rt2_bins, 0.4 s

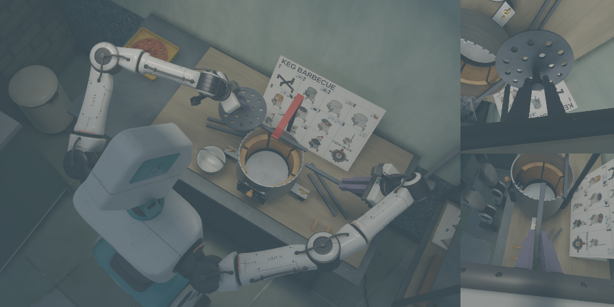R 544 -374 317, -8 56 -82, 99 15 1, 12. L 564 56 304, 48 -18 -86, 40 91 3, 23. Base. Camera -79 -371 1683, 31 23 -92, 65 -76 3

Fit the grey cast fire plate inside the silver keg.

0 128 128 128 128 128 128 255 96 56 135 130 125 81 255 128 128 128
